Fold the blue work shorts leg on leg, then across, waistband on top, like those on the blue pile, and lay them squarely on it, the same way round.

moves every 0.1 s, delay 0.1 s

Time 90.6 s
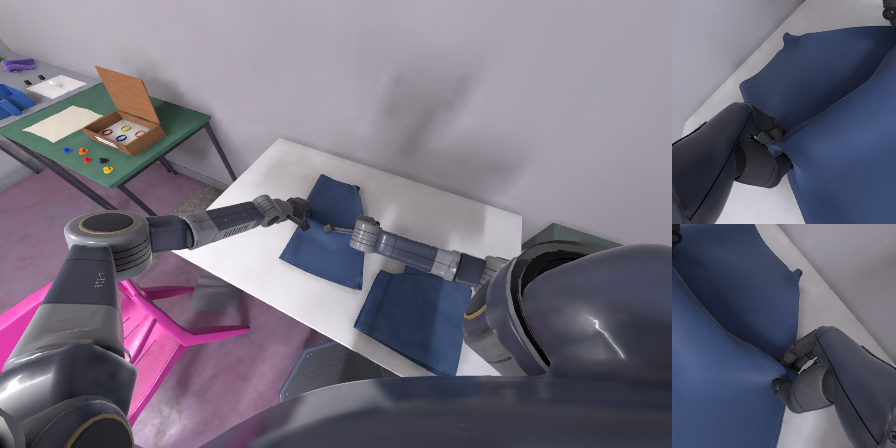C556 R519671347500600501520499598004t517541622i522560625m504560625r487555622l472557609e585615287 L469671366501600506451506413001t517456621i521439625m504440625r487443622l472442609e409582291 E485556

R500486498i498483494r500499500e502496505 L500486498i499516494m501508497l500501500e499488503
R500484499m500491496l500499500e502495506 L500484499499500500500r500502500
R501482500t502524488i498482493e502496505 L500482499499500501500t502478489i500517494
R500481499t502525488r500499500e501496505 L500480499
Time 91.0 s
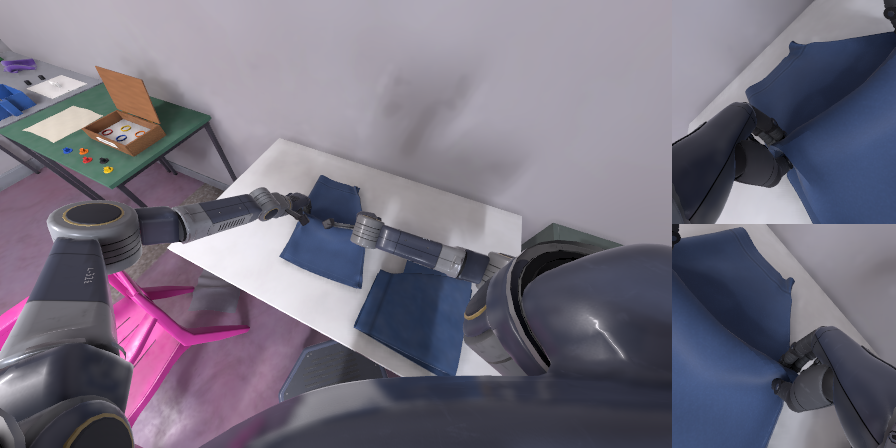C556 R519664347500600501521499598004t517541623i521560626m504559625r487554622l472556609e586613289 L469665366501600505451505413001t517456622i520439625m504440625r487444622l472443609e407577292 E485556

R500480498e501495506 L500479499499500500500l500501500
R500478499 L499478499
R500477499 L500477499499500500500m500508497
R500477499 L500477499
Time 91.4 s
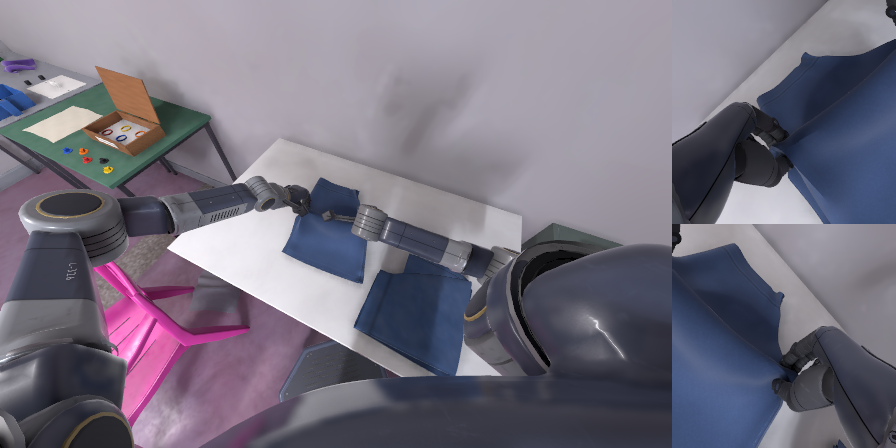C556 R519655347500600501521499598003t517542623i520560626m504559625r487554622l472556609e587611291 L469656366501600503451503413001t518456622i522440626m504440625r487445622l472444609e405571293 E485556

R500477499i500481493 L500477499499500501500
R500479499499500500500 L500479499
R500481499e500494509 L500481499i498518493m500508496
R500484499l500499500e500494508 L499483499499500500500t501477488r500501500
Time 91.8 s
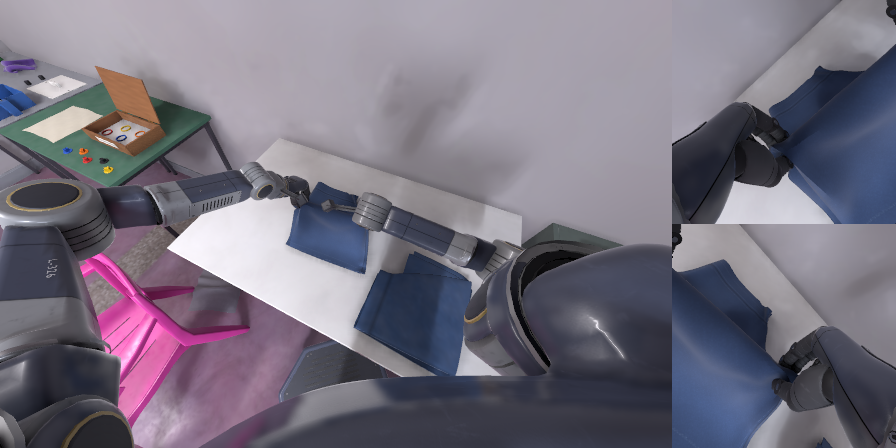C556 R519646347500600500521500598003t517541623i520560626m504559625r487554622l472556609e586610294 L469646366500600502451502413001t518456622i522440626m504440625r487445622l472444609e404565292 E485556

R500487499m501491497e500495506 L500486499
R500490499e500497504 L500490499
R500493499e500498503 L499493499499500501500t502477489
R500496498t502526487m500491496r500499499e500499502 L499496499
